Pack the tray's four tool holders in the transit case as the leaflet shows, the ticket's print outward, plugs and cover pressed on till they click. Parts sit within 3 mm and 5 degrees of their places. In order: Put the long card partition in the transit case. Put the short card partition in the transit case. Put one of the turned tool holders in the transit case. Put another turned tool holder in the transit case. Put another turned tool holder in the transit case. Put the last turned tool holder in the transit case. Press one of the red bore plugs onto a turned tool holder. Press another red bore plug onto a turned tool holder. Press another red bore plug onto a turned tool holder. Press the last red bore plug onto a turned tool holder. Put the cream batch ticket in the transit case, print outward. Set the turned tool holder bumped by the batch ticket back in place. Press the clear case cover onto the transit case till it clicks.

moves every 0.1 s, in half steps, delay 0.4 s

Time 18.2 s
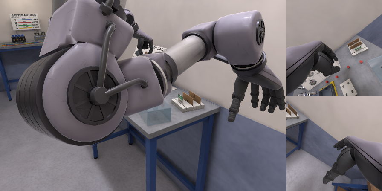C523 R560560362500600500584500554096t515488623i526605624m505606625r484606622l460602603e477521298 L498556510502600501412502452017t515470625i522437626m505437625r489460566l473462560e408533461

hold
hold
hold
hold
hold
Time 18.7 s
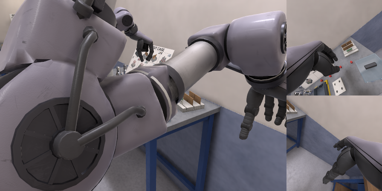C523 R560560347500600500584500554096t515488623i526605624m505606625r484606622l460602603e476521283 L497556495502600501412502452017t515470625i522437626m505437625r489460566l473462560e407533446

R500506500e500506500 L500506500e500506500
R500520500e500520500 L500520500e500520500
R500538500e498536501 L500538500e499536498
R500548500e498544504 L500548500e500544496
R500554500e494546506 L500554500e501546493
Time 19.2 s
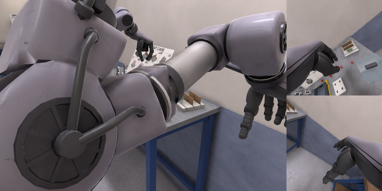C523 R560560347500600500584500554096t515488623i526605624m505606625r484606622l460602603e476521284 L497556496502600501412502452017t515470625i522437626m505437625r489460566l473462560e407533447

R500548500e497544502 L500548500e500544496
R500538500e501540497 L500538500e499542503
R500526500e507538492 L500526500e499538510
hold
hold
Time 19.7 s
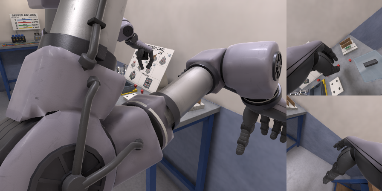C523 R560572347500600500584500554096t515488623i526605624m505606625r484606622l460602603e475530284 L497567496502600501412502452017t515470625i522437626m505437625r489460566l473462560e407541446

hold
hold
hold
L521510504
L546520508500502500500
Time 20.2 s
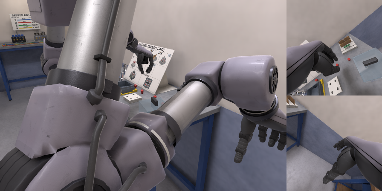C523 R560576347500600500584500554096t515488623i526605624m505606625r484606622l460602603e476537283 L497571496502600501412502452017t515470625i522437626m505437625r489460566l473462560e407549447

L573526511501504497500
L584532514501506497500
L592536516502506499500
L595536517503506498500
L595538517503506498500
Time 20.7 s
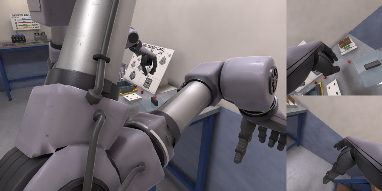C523 R560576347500600500584500554096t515488623i526605624m505606625r484606622l460602603e476537284 L504574497502600501412502453017t515470625i522437626m505437625r489460566l473462560e414551444

L592538516502506496500
L595538517502506496500
L595536517
L592536516502504499500
L593538518502506496500
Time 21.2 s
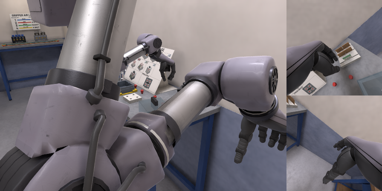C523 R560576347500600500584500554096t515488623i526605624m505606625r484606622l460602603e476537284 L526583501504600502410504457017t515470625i522437626m505437625r489460566l473462560e443555440

L589538518502506496500
L581540516501504497500
L562540511
L537538509503502498500
L514526504
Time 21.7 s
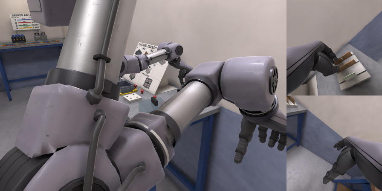C523 R560576347500600500584500554096t515488623i526605624m505606625r484606622l460602603e476537284 L554594506506600502407506463017t515470625i522437626m505437625r489460566l473462560e466549443

hold
hold
hold
hold
hold
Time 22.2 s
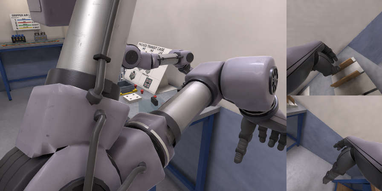C523 R560576347500600500584500554096t515488623i526605624m505606625r484606622l460602603e476537284 L566602507507600503406507466017t515470625i522437626m505437625r489460566l473462560e478542448

L501502502
L500502504
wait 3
L499510498498498501500
L499520498
L502526499
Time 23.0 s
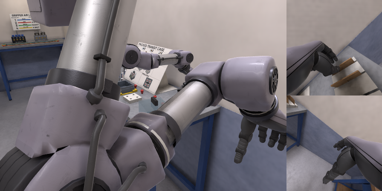C523 R560576347500600500584500554096t515488623i526605624m505606625r484606622l460602603e476537283 L566603508507600503407508465017t515470625i522437626m505437625r489460566l473462560e478542449

L501526502t500497500i500503500m500502500
L500524500t500494500i499506500m500505500
L499522498t500494500i499506500m500505500
L500514500t500494500i499507500m500505500
Lt500495500i499507500m500505500
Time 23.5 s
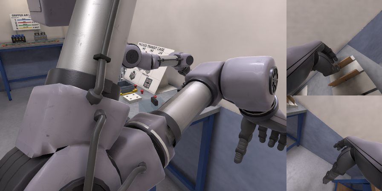C523 R560576347500600500584500554096t515488623i526605624m505606625r484606622l460602603e476537283 L566606508507600503407507464017t515470625i522437626m505437625r489460566l473462560e479541449

L500500500t500495500m500505500
Lt500495500i500504499m500505500
Lt500495498i500505498m500501499
Lt501490496i499507497m500503498r500499498l500500498
Lt502485494i499510497m500505497r500500497
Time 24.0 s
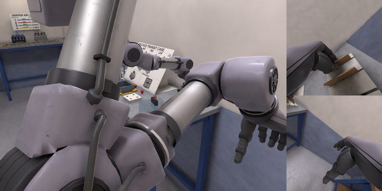C523 R560576347500600500584500554096t515488623i526605624m505606625r484606622l460602603e476537283 L566611508507600503407507464003t515462625i521445626m505444625r489460566l473462560e480540450

Lt502484494m500506497l500500497
Li499510496r500500497
Lr500500497l500500498
L500496500l500500498
L498474501r500500497l500500498
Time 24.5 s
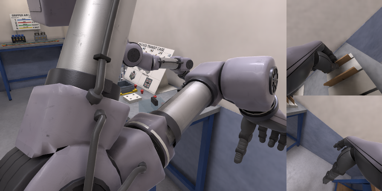C523 R560576347500600500584500554096t515488623i526605624m505606625r484606622l460602603e476537283 L566611508507600503407507464000t515460624i521447626m505446625r489460564l473462558e480540450

L497448502
L484426509r500499497l500499498
L470416517
L447426528501498502500
L426436540501496502500r500499498l500499498
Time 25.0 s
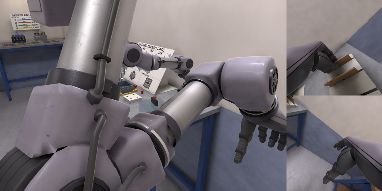C523 R560576347500600500584500554096t515488623i526605624m505606625r484606622l460602603e476537283 L566608508507600503407507464000t515460624i521447626m505447625r489460560l473462555e480541449

L409454547501496502500
L404470550501496502500
L404480550501496502500
L402482551501496502500
L402488551503496501500
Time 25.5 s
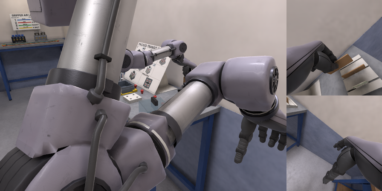C523 R560576347500600500584500554096t515488623i526605624m505606625r484606622l460602603e476537283 L555589513507600504407508463000t515460624i521447626m505447625r488459557l473461553e469546450

L401496552503496501500
L400506550501494502500
L402512551501494502500
L402516551503496501500
L401516552503496501500
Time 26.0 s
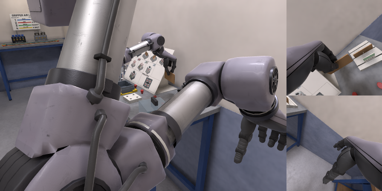C523 R560576347500600500584500554096t515488623i526605624m505606625r484606622l460602603e476537283 L532583525505600506409507460000t515460624i521447626m505447625r488458556l472460551e446549461

L402514551503496501500
L401514552501494502500
L401516549503494501500
L403516548503496501500
L401516549503496501500
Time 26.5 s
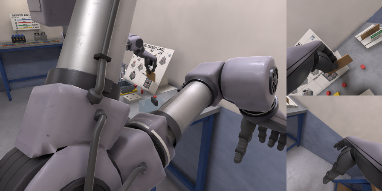C523 R560576347500600500584500554096t515488623i526605624m505606625r484606622l460602603e476537283 L503586540504600509411507456000t515460624i521447626m505447625r488458556l472460551e419541473

L402514551503496501500
L413516545503496501500
L425522538502496503500
L447532528t503485494r500499500l500499499
L472536516500498500500
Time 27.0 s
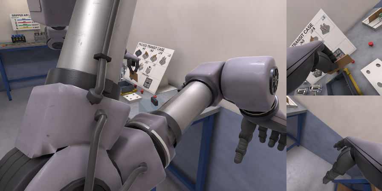C523 R560576347500600500584500554096t515488623i526605624m505606625r484606622l460602603e476537283 L480590553503599510412507452000t515460624i521447626m505447625r488458556l472460551e399525481

L489524504
hold
hold
hold
L501504502500498500500
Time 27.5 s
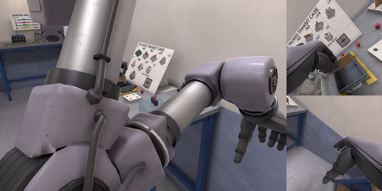C523 R560576347500600500584500554096t515488623i526605624m505606625r484606622l460602603e476537283 L460597563502599512414507450000t515460624i521447626m505447625r488457556l472460551e395520484

L500506504501496497500
L500504504
L499502503500498500500
hold
hold
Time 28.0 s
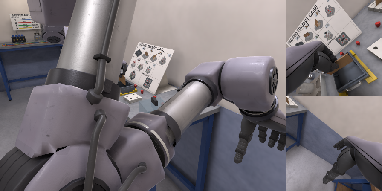C523 R560576347500600500584500554096t515488623i526605624m505606625r484606622l460602603e476537283 L459598563501599512414507449000t515460624i521447626m505447625r488457556l472459550e396521484

L500502500
L500504500501500502500
L502508499
L502510499
L500510500
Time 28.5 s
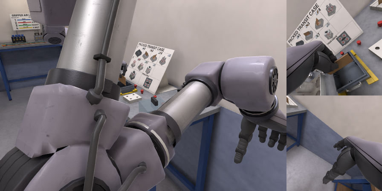C523 R560576347500600500584500554096t515488623i526605624m505606625r484606622l460602603e476537283 L459599564502599512415508448000t515460624i521447626m505447625r488457556l472459550e397522484

L500508500
L500504500501500502500
L499502498
hold
L500500500
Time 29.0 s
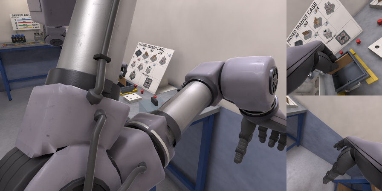C523 R560576347500600500584500554096t515488623i526605624m505606625r484606622l460602603e476537283 L459601564501599512415508448000t515460624i521447626m505447625r488457556l472459550e398523483

hold
L501502497502500499500
L501504495501502497500
L501506495498502497500
L500502500496500498500
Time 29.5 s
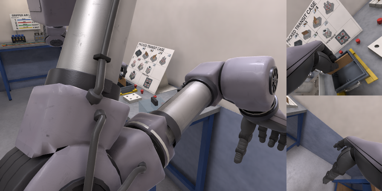C523 R560576347500600500584500554096t515488623i526605624m505606625r484606622l460602603e476537283 L459602564501599513415507448000t515460624i521447626m505447625r488457556l472459550e398524482

L499502503495500496500
L498504504493500495500
L496504505491500496500
L498504504493500495500
hold
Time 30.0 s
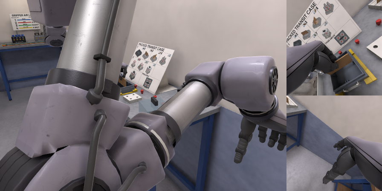C523 R560576347500600500584500554096t515488623i526605624m505606625r484606622l460602603e476537283 L460603563503599512415508448000t515460624i521447626m505447625r488457556l472459550e398524482

L498502501497500499500
hold
hold
L499508503497500499500
L498520504494502497500
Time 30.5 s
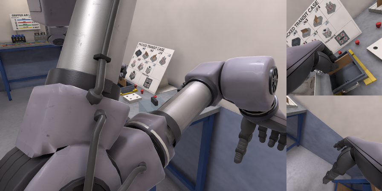C523 R560576347500600500584500554096t515488623i526605624m505606625r484606622l460602603e476537283 L459603564507600506415509448000t515460624i521447626m505447625r488457556l472459550e400523484

L499530503
L500534500497500499500
L501528497
L500518500
hold
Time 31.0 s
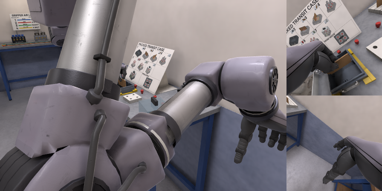C523 R560576347500600500584500554096t515488623i526605624m505606625r484606622l460602603e476537283 L459606564508600503415508448000t515460624i521447626m505447625r488457556l472459550e403524485

hold
hold
hold
hold
Lt502492498i500506498m500502499
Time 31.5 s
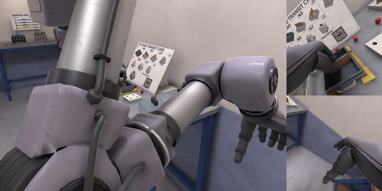C523 R560576347500600500584500554096t515488623i526605624m505606625r484606622l460602603e476537284 L459612564508600502415508448000t515460624i521447626m505447625r488457556l472459550e409527485

Lt500501500i500501500m500501500
Li500499500m500499500
hold
Lt500500499i500499500m500499500
Lt500501500i500499500m500498500
Lt500505500i501494500m500495500
Lt500507500i501490500m500493500r500502505l500501504
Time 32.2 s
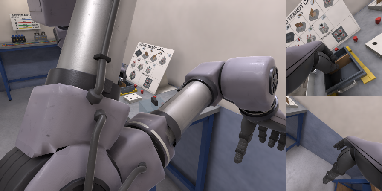C523 R560576347500600500584500554096t515488623i526605624m505606625r484606622l460602603e476537283 L459611564508600502415508448001t515462624i521446626m505446625r488457556l472459550e409527485

Lt500505500i501494499m500495500r500501505l501503505
Lt500502500r500501505l500501505
Lr500501505l500501504
Lr500501505l500501504
L500488500r500501504
L502464499
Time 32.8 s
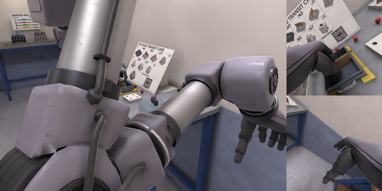C523 R560576347500600500584500554096t515488623i526605624m505606625r484606622l460602603e476537283 L459611564508600502415508448014t515468624i522438626m505439625r488459559l472461553e409527485

L510450494l500500501
L526454485500502500500
L549466472500504500500t500502500i500499500m500498500
L569478460500504500500
L582488451500504500500
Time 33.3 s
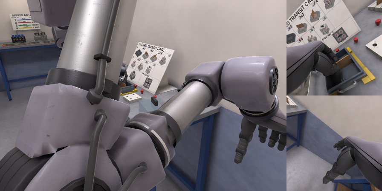C523 R560576347500600500584500554096t515488623i526605624m505606625r484606622l460602603e476537283 L459608564508600502415508448014t515468624i522438625m505439625r489460566l473463559e406526485

L589494447500506500500
L590498448500506500500
L593498449502506499500
L592498447
L589500447500504500500
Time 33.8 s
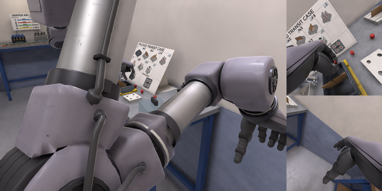C523 R560576347500600500584500554096t515488623i526605624m505606625r484606622l460602603e476537284 L473600556507600502414508450017t515469624i522437625m505437625r489460566l473462559e403527482

L592500447500506500500
L592498447500506500500
L594498446500506500500
L592498447500506500500
L590498448501506502500
